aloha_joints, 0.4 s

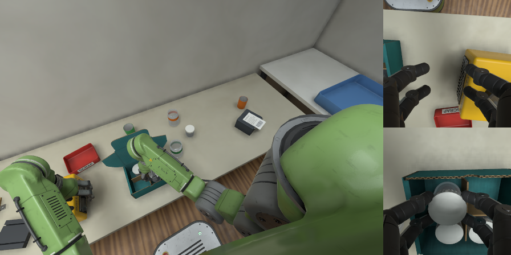R joints -26 -4 30 78 131 132 69, 438 -22 89, 0 -1 -100, 3 100 -1, 36, tips 19 -25 146, 18 27 146, -18 28 146, -18 -27 146. L joints 10 -26 68 73 116 153 16, 432 260 191, 0 0 -100, 0 100 0, 49, tips 19 32 147, 18 -33 147, -18 -33 147, -18 33 147. Torso joints 754. Base. Camera 96 -35 853, 52 -29 -81, -48 -88 0
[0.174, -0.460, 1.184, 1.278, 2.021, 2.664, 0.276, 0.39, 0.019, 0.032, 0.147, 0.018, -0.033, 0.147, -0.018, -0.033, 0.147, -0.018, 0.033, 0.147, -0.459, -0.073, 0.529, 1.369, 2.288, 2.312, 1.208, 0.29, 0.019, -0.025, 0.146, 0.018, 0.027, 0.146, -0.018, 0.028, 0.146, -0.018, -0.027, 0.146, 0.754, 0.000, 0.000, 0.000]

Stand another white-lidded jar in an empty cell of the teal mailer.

[0.174, -0.460, 1.184, 1.278, 2.021, 2.664, 0.276, 0.39, 0.019, 0.032, 0.147, 0.018, -0.033, 0.147, -0.018, -0.033, 0.147, -0.018, 0.033, 0.147, -0.463, -0.048, 0.463, 1.354, 2.355, 2.208, 1.279, 0.17, 0.019, -0.014, 0.143, 0.018, 0.011, 0.142, -0.018, 0.010, 0.142, -0.018, -0.011, 0.142, 0.754, 0.000, 0.000, 0.000]
